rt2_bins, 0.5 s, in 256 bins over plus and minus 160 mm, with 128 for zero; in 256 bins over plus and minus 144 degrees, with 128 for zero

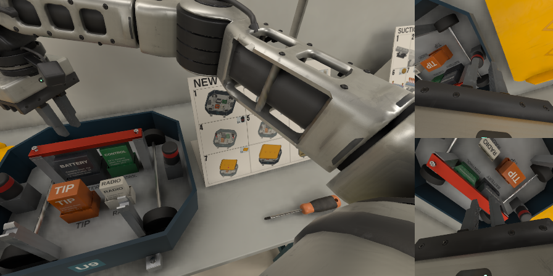R 506 44 232, 0 0 -100, -64 77 0, 19. L 519 267 235, 0 0 -100, 82 57 0, 20. Base. Head -32 45. Camera 109 -43 487, 60 -37 -71, -53 -85 0

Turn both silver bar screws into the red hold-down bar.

0 128 128 128 128 128 128 210 128 129 128 128 128 128 207 128 128 119 128 128
